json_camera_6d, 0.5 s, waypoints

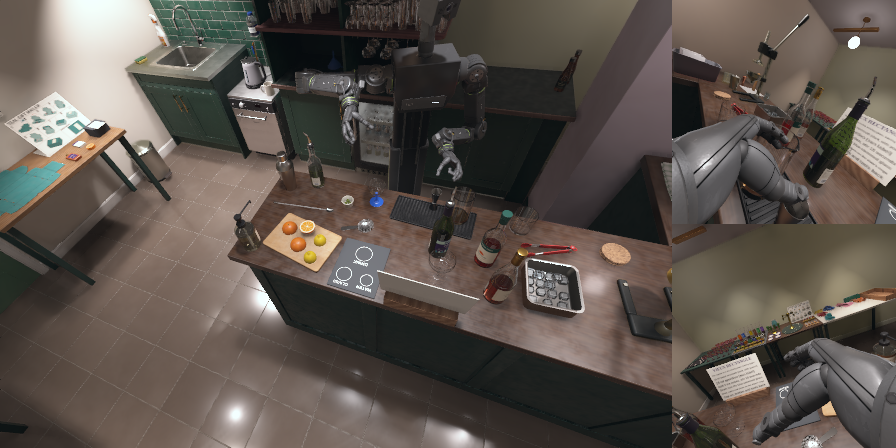R 95 -327 1135, 65 76 -5, -72 59 -37, 81, tips 13 -10 103, 18 89 104, 3 90 105, -11 90 102, -24 88 86. L 466 -203 1320, -47 87 -14, -79 -35 50, 58, tips 13 -4 105, 20 -74 106, 5 -75 105, -8 -34 56, -18 -33 50. Base. Camera 1141, -10 -61 -79
{"right": {"position": [0.095, -0.327, 1.135], "rotation": [0.258, -0.275, -0.926, -0.718, 0.587, -0.374], "gripper": 0.081, "thumb": [0.013, -0.010, 0.103], "index": [0.018, 0.089, 0.104], "middle": [0.003, 0.090, 0.105], "ring": [-0.011, 0.090, 0.102], "little": [-0.024, 0.088, 0.086]}, "left": {"position": [0.466, -0.203, 1.320], "rotation": [-0.385, -0.344, -0.856, -0.793, -0.351, 0.498], "gripper": 0.058, "thumb": [0.013, -0.004, 0.105], "index": [0.020, -0.074, 0.106], "middle": [0.005, -0.075, 0.105], "ring": [-0.008, -0.034, 0.056], "little": [-0.018, -0.033, 0.050]}, "base": [0.000, 0.000, 0.000]}

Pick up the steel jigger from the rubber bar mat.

{"right": {"position": [0.094, -0.326, 1.135], "rotation": [0.259, -0.275, -0.926, -0.718, 0.587, -0.375], "gripper": 0.081, "thumb": [0.013, -0.010, 0.103], "index": [0.018, 0.089, 0.104], "middle": [0.003, 0.090, 0.105], "ring": [-0.011, 0.090, 0.102], "little": [-0.024, 0.088, 0.086]}, "left": {"position": [0.457, -0.165, 1.386], "rotation": [-0.283, -0.172, -0.943, -0.912, -0.257, 0.321], "gripper": 0.058, "thumb": [0.013, -0.004, 0.105], "index": [0.020, -0.074, 0.106], "middle": [0.005, -0.074, 0.106], "ring": [-0.008, -0.034, 0.055], "little": [-0.018, -0.033, 0.050]}, "base": [0.000, 0.000, 0.000]}
